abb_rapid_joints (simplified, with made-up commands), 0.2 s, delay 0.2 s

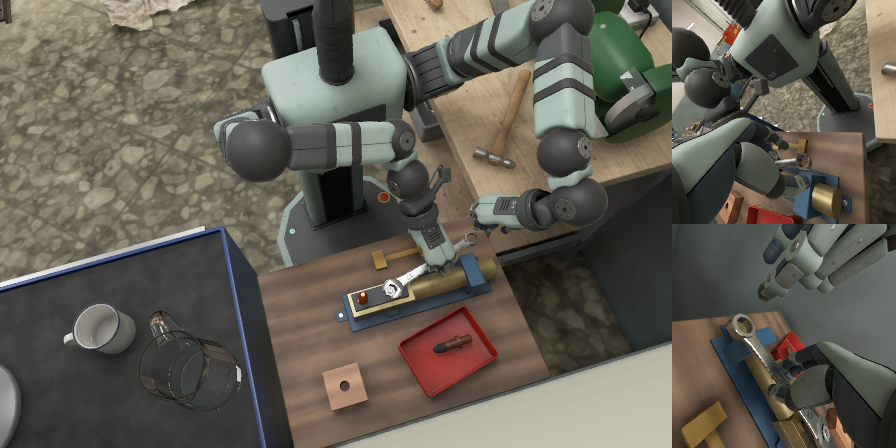R joints 139 1 74 113 66 -1 13, 429 53 82, 4 -1 -100, 98 17 4, 3, tips 13 32 104, 20 48 104, 5 47 104, -8 36 49. L joints 149 22 35 89 35 -86 -141, 423 152 158, 3 5 -100, 70 71 6, 26, tips 12 -12 104, 13 -66 105, 5 -37 62, -8 -34 55. Torso joints 639. Base. Camera 664 -186 937, -40 9 -91, 35 93 -6
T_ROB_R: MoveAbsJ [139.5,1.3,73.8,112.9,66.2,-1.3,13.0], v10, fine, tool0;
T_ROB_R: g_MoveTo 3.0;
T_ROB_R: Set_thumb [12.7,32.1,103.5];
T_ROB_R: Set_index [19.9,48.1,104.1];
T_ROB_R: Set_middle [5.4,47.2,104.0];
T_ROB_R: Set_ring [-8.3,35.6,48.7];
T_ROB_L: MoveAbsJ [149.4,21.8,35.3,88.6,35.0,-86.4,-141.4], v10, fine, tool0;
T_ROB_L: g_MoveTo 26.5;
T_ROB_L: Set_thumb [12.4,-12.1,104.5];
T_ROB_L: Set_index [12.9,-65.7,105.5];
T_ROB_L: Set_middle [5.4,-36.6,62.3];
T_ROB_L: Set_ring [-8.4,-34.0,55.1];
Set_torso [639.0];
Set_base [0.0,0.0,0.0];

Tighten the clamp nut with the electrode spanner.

T_ROB_R: g_MoveTo 0.0;
T_ROB_R: Set_thumb [12.4,34.5,102.8];
T_ROB_R: Set_index [19.0,45.1,104.1];
T_ROB_R: Set_middle [5.4,46.9,103.9];
T_ROB_R: Set_ring [-8.3,35.6,48.8];
T_ROB_L: MoveAbsJ [147.4,14.9,30.2,86.2,25.5,-93.8,-150.8], v150, fine, tool0;
T_ROB_L: g_MoveTo 27.1;
T_ROB_L: Set_thumb [12.6,-11.8,104.3];
T_ROB_L: Set_index [12.2,-66.7,105.3];
T_ROB_L: Set_middle [5.1,-36.6,63.0];
T_ROB_L: Set_ring [-8.4,-34.0,56.1];
